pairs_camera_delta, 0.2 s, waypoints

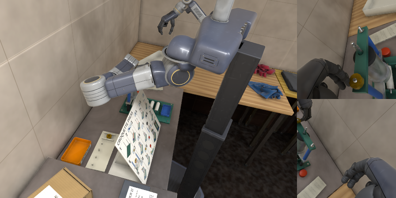R 116 -444 1359, -10 77 63, -97 7 -25, 42, tips 15 18 125, 24 76 125, 7 75 125, -10 41 66, -22 39 59. L -129 -86 1192, -10 77 63, 29 63 -72, 39, tips 15 -19 125, 23 -72 125, 6 -74 125, -10 -40 66, -21 -39 59. Base. Camera 1744, 10 -77 -63

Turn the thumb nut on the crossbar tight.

R: position x=+1 y=+0 z=+1 rotation rx=+0.0 ry=-0.1 rz=+0.1 grip=+1 thumb thumb_x=+0 thumb_y=+0 thumb_z=+0 index index_x=+0 index_y=+0 index_z=+1 middle middle_x=+0 middle_y=+0 middle_z=+0 ring ring_x=+0 ring_y=+0 ring_z=+0 little little_x=+0 little_y=+0 little_z=+0 | L: position x=+27 y=-7 z=+13 rotation rx=+0.1 ry=+0.3 rz=+0.1 grip=+3 thumb thumb_x=+0 thumb_y=+0 thumb_z=+0 index index_x=+1 index_y=-5 index_z=+1 middle middle_x=+0 middle_y=+0 middle_z=+0 ring ring_x=+0 ring_y=+0 ring_z=-1 little little_x=+0 little_y=+0 little_z=+0 | base forward=+0 left=+0 turn_left=+0.0
